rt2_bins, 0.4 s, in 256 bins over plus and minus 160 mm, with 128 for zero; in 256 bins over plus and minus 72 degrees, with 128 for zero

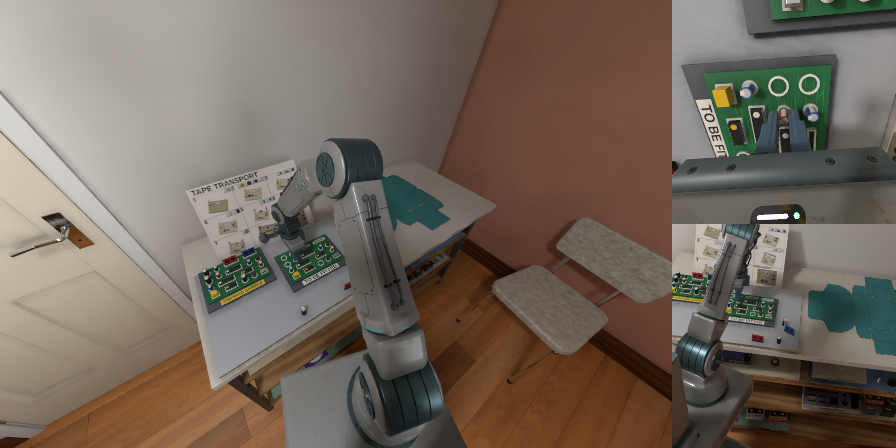R 554 135 56, 0 0 -100, 95 32 0, 11. Base. Camera 3 128 727, 70 -20 -69, -27 -96 0

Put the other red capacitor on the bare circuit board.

0 128 128 112 128 128 128 254 128 128 128
